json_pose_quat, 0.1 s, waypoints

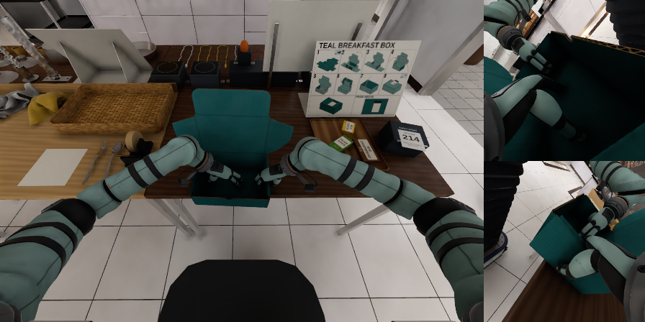R 412 -89 803, 0 0 -100, 5 100 0, 4, tips 13 37 103, 17 53 103, 4 55 102. L 428 58 793, 0 -4 -100, 4 100 -4, 81, tips 12 11 102, 18 -89 104, 3 -91 105. Base. Head 0 47. Camera 135 -2 1350, 57 0 -82, 0 -100 0
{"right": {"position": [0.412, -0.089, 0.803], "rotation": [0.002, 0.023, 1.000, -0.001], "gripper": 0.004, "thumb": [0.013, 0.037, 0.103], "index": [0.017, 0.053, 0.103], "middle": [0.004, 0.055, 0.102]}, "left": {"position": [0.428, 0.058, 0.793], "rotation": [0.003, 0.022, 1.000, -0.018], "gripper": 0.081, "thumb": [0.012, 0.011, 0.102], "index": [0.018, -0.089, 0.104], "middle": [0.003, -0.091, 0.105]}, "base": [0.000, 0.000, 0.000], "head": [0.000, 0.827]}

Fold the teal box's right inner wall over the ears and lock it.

{"right": {"position": [0.413, -0.087, 0.790], "rotation": [0.001, 0.021, 1.000, 0.002], "gripper": 0.000, "thumb": [0.016, 0.065, 0.087], "index": [0.017, 0.042, 0.099], "middle": [0.004, 0.053, 0.102]}, "left": {"position": [0.428, 0.058, 0.786], "rotation": [-0.001, 0.022, 1.000, -0.018], "gripper": 0.074, "thumb": [0.013, 0.005, 0.103], "middle": [0.004, -0.092, 0.106]}, "base": [0.000, 0.001, 0.000]}
